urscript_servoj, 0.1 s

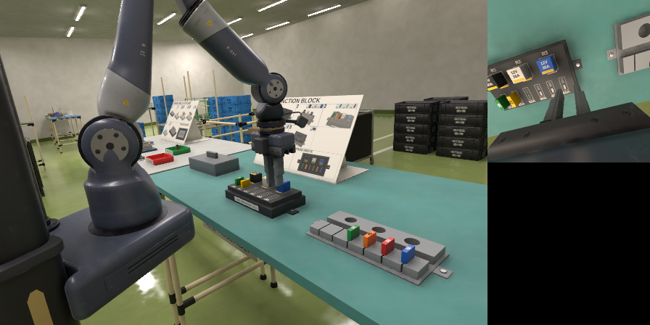R joints 42 27 109 1 44 -19, 321 -234 941, 1 0 -100, -40 -92 -1, 21. Torso joints 535. Base. Camera -303 -529 1173, 83 50 -25, 50 -86 -9
servoj([0.7363, 0.4723, 1.9047, 0.0102, 0.7612, -0.3315])
rq_move(205)
set_torso([0.535])
set_base([0.000, 0.000, 0.0000])

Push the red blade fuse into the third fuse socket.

servoj([0.8736, 0.5106, 1.8415, 0.0008, 0.7845, -0.4625])
set_base([0.000, 0.000, -0.0001])
